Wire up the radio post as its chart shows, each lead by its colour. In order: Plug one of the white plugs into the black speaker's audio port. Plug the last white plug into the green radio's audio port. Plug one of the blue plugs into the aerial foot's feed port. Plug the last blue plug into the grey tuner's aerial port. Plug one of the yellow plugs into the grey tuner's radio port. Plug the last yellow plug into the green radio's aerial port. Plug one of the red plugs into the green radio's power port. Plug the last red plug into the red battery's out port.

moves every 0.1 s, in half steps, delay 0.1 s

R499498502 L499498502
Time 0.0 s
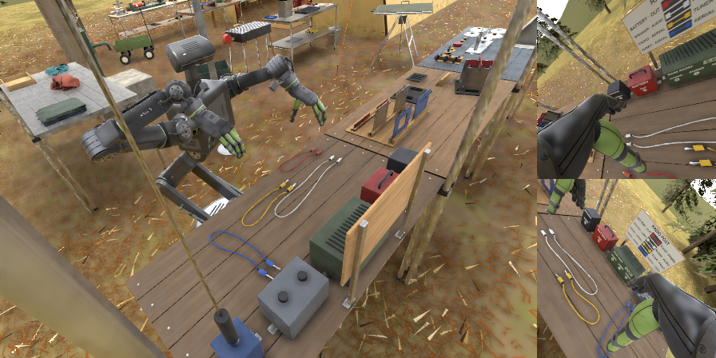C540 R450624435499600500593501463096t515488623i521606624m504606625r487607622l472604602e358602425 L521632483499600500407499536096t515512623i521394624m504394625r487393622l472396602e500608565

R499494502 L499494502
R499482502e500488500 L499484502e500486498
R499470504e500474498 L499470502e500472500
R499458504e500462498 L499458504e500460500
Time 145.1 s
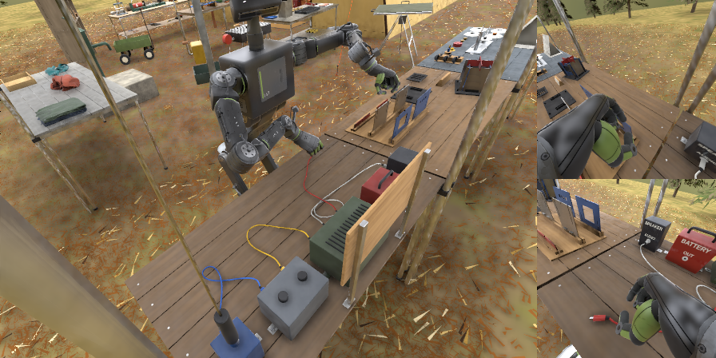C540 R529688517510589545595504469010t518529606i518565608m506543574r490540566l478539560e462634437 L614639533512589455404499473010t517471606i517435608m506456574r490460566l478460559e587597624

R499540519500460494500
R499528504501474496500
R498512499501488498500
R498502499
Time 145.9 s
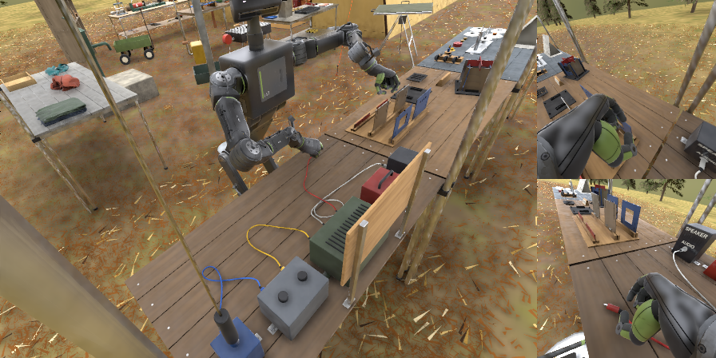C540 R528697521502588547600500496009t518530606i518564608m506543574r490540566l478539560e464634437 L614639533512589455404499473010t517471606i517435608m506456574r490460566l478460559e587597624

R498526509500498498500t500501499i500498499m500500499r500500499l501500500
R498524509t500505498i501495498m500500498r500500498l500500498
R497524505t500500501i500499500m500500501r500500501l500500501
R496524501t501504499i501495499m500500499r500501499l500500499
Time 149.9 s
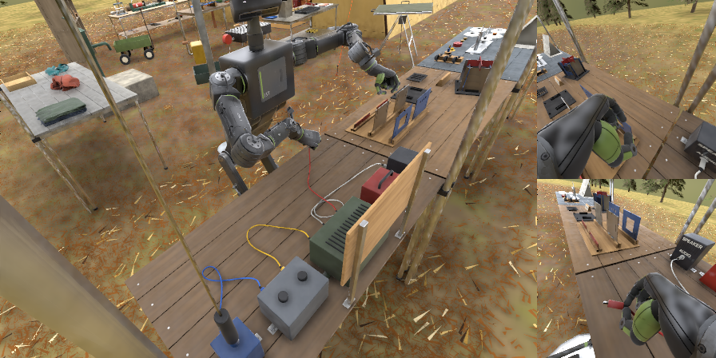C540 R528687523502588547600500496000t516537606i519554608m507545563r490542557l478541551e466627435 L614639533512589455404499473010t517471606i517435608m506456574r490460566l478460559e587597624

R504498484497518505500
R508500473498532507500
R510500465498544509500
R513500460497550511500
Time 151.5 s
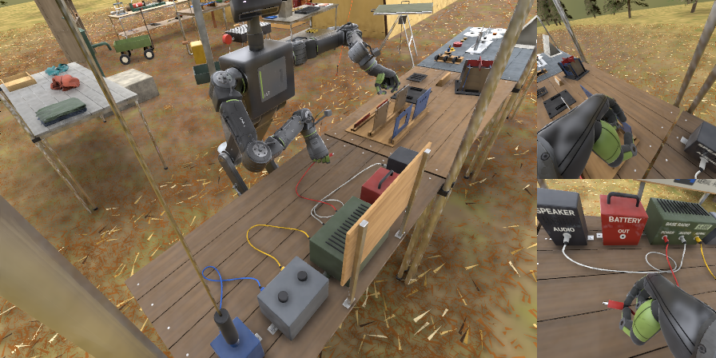C540 R541688491528591531519526405000t516537606i519553608m507545562r490543556l478542551e472641444 L614639533512589455404499473010t517471606i517435608m506456574r490460566l478460559e587597624

R515498459510550506500
R517498459509552504500
R515500461509550504500e514508513
R517500461511550501500e513504511
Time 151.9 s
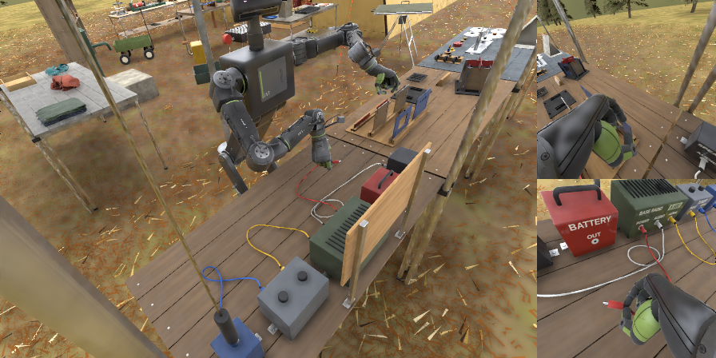C540 R546688481535590524476534409000t516537606i519553608m507545562r490543556l478542551e475644448 L614639533512589455404499473010t517471606i517435608m506456574r490460566l478460559e587597624

R519500458511552501500e511506512
R522508455512552499500e512510516
R527520452512552499500i501494497e515510517
R532530455512550497500t502508497i501493496
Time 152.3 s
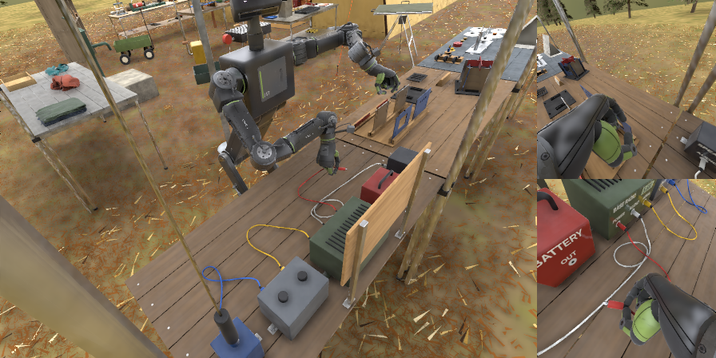C540 R551690471543589516443541429000t516537606i519553608m507545562r490543556l478542551e478646451 L614639533512589455404499473010t517471606i517435608m506456574r490460566l478460559e587597624

R534536461510546498500t503509496i502492495
R526530473507536496500t503510495i502491494
R515520484503524497500t503511494i502490493
R509508487501512498500t502510495i500491494
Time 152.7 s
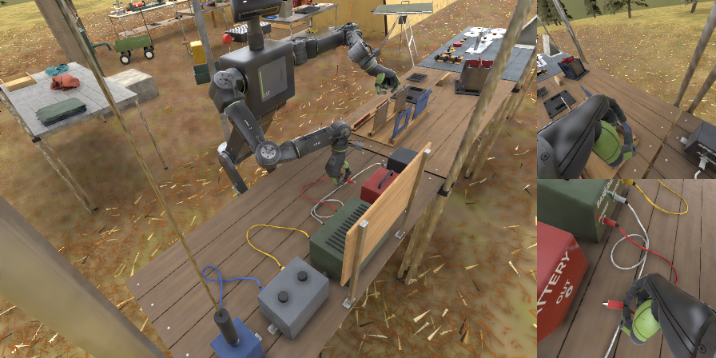C540 R558697463548587508425546453000t517537606i521553608m507545562r490543556l478542551e482648456 L614639533512589455404499473010t517471606i517435608m506456574r490460566l478460559e587597624

R508500490t502506497i500494497
R504496493
R501496498t502505497
R500496498
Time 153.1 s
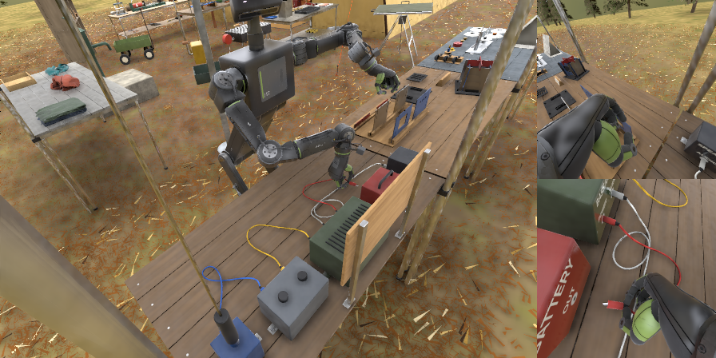C540 R560698462549587507423547455000t516537606i520553608m507545562r490543556l478542551e483648456 L614639533512589455404499473010t517471606i517435608m506456574r490460566l478460559e587597624

hold
hold
hold
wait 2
R512498489500502500500
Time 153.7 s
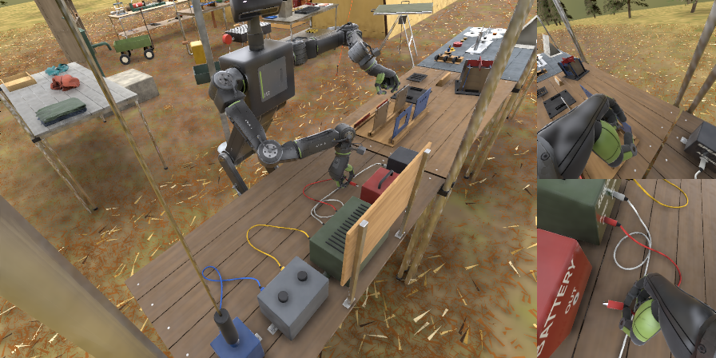C540 R560698461549587507424547455000t516536606i519553608m507545562r490543556l478542551e483647456 L614639533512589455404499473010t517471606i517435608m506456574r490460566l478460559e587597624

R523496478500504500500
R529492474502504500500
R527492475502504500500
R518494481500502500500
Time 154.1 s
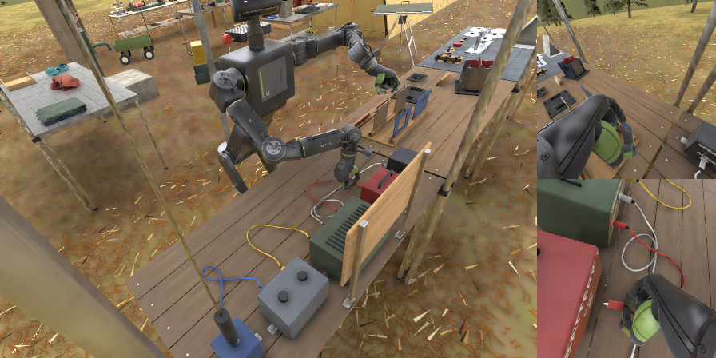C540 R566697457549587507422547458000t516536606i519553608m507545562r490543556l478542551e487645457 L614639533512589455404499473010t517471606i517435608m506456574r490460566l478460559e587597624

R512498489
R506498492
R504498493
R502498493
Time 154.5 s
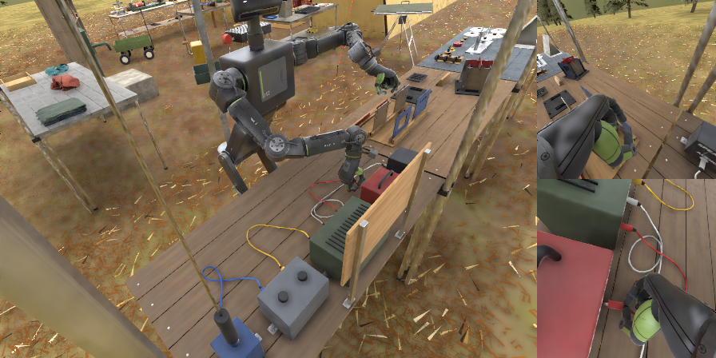C540 R569697454549587506422546458000t516536606i519553608m507545562r490543556l478542551e490643458 L614639533512589455404499473010t517471606i517435608m506456574r490460566l478460559e587597624

R503496495
Rt502507497
Rt502509496i501492495
Rt502510496i501491495
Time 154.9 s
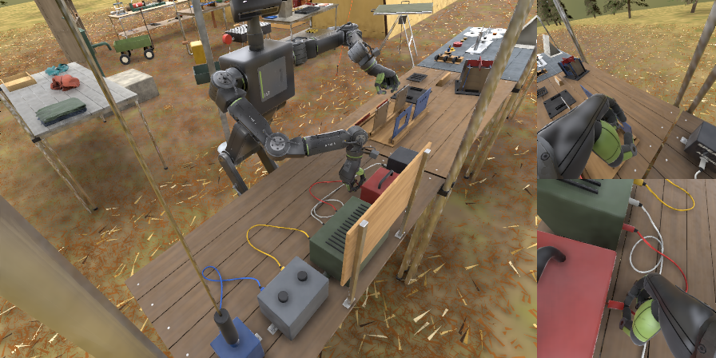C540 R569697454549587506422546458000t516537606i519553608m507545562r490543556l478542551e491642459 L614639533512588455404499473010t517471606i517435608m506456574r490460566l478460559e587597624

R499498496t503511495i502490494
Rt503512494i502489493
R501496496493504496500e503494497
R505494495488508493500
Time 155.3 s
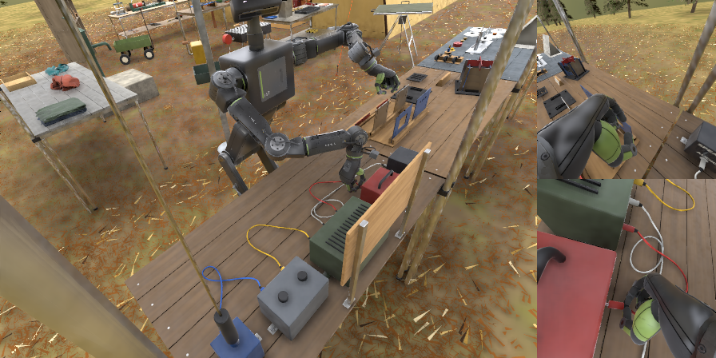C540 R569697453549587506422546458000t516538606i520553608m507545562r490543556l478542551e490642459 L614639533512588455404499473010t517471606i517435608m506456574r490460566l478460559e587597624

R508494492485508491500
R510494491485508491500
R510494489
R509494485
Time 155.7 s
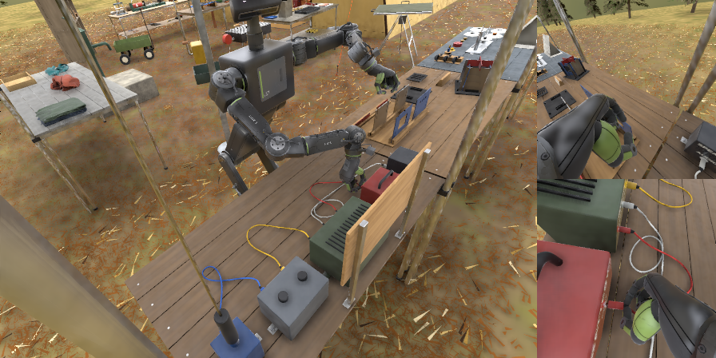C540 R570697453553585494422546458000t515538606i520554608m507545562r490543556l478542551e490643459 L614639533512588455404499473010t517471606i517435608m506456574r490460566l478460559e587597624

R508492482
R508490482
R507492488
R508490492
